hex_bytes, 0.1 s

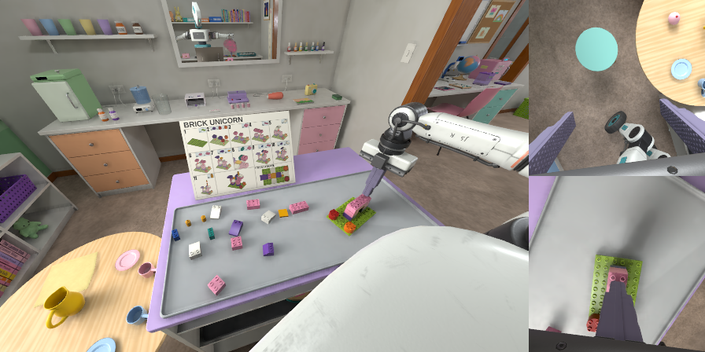R 350 432 430, 0 100 0, 58 0 -82, 0. L -510 352 -239, 0 100 0, -7 0 100, 128. Base. Head -37 40. Camera 532, 0 65 76, 100 0 0

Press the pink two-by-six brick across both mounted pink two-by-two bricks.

7658017F4800800800FEA800800800800800800000800800800800800
